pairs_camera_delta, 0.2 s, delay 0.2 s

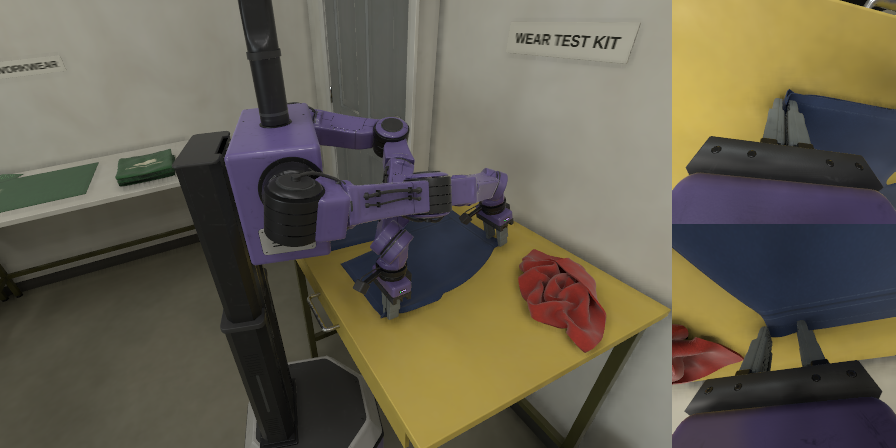R 493 42 1073, 35 72 60, -41 -46 79, 37. L 135 214 857, 8 84 53, -40 -46 79, 8. Base. Camera 1502, -8 -84 -53

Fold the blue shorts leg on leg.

R: position x=-1 y=+1 z=+5 rotation rx=-0.4 ry=+0.0 rz=+0.1 grip=-11 | L: position x=+1 y=+1 z=+2 rotation rx=+0.1 ry=-0.1 rz=+0.0 grip=+1 | base forward=+0 left=+0 turn_left=+0.0
